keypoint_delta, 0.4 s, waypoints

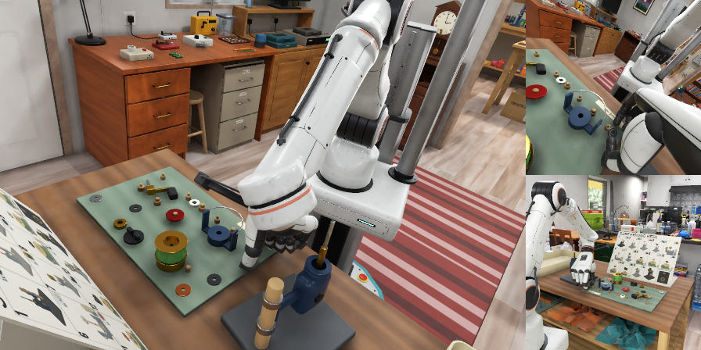R 66 515 521, -12 99 5, 43 0 90, 14, tips 24 41 154, 24 92 156, 9 62 105, -14 57 94, -30 56 85. Base. Camera 520, 8 53 84, 99 -15 0

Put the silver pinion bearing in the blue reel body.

R500501500504500507497500493t500505500i501493500m500500500r500500500l500500500 B500500500
